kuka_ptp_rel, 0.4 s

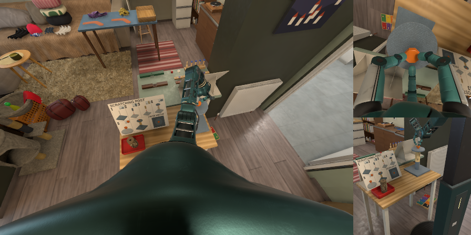R joints 12 44 64 -39 -97 -111, 591 -177 327, -1 1 -100, 1 100 1, 30, tips 0 -23 152, 20 12 153, -21 12 153. Torso joints 833. Base. Camera 98 -3 971, 50 -2 -87, -4 -100 0

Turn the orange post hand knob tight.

PTP_REL {A1 4.36, A2 -8.06, A3 13.88, A4 24.02, A5 17.15, A6 -44.67}
GRIP(29.5)
